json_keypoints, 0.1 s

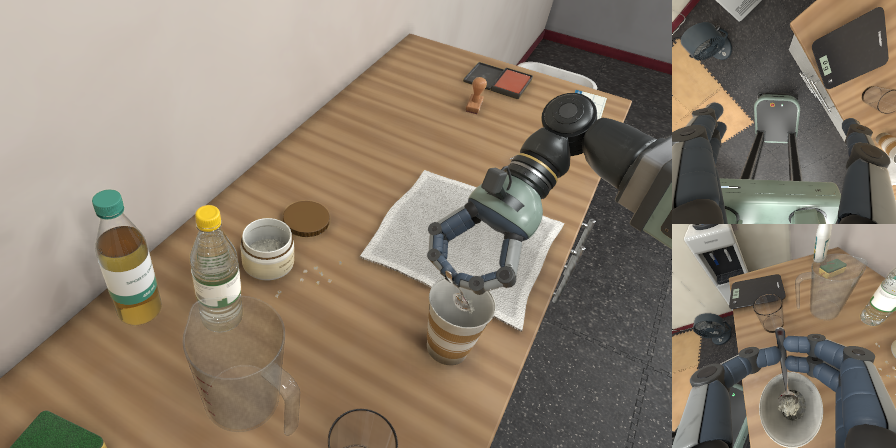R 353 -504 190, 75 33 -57, 36 -93 -6, 2, tips 0 -11 130, 12 8 131, -12 8 131. L 541 -53 325, 0 0 -100, 0 -100 0, 126, tips 0 75 145, 12 -74 147, -12 -74 147. Camera 669 -140 712, -29 -66 -69, -93 36 5
{"right": {"points": [262.4, -542.6, 258.1, 348.9, -493.3, 190.3, 356.9, -513.9, 189.1], "thumb": [0.0, -11.2, 129.6], "index": [11.5, 7.9, 130.8], "middle": [-11.5, 8.0, 130.8]}, "left": {"points": [540.7, -52.9, 445.3, 540.8, -125.8, 325.2, 540.8, 20.3, 325.4], "thumb": [0.0, 75.2, 145.4], "index": [11.5, -74.1, 146.5], "middle": [-11.5, -74.1, 146.5]}}

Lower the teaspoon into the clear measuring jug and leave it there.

{"right": {"points": [237.4, -553.4, 242.5, 334.5, -500.3, 195.0, 342.0, -518.8, 194.0], "thumb": [0.0, -8.3, 127.7], "index": [11.5, 5.5, 129.5], "middle": [-11.5, 5.1, 128.9]}}
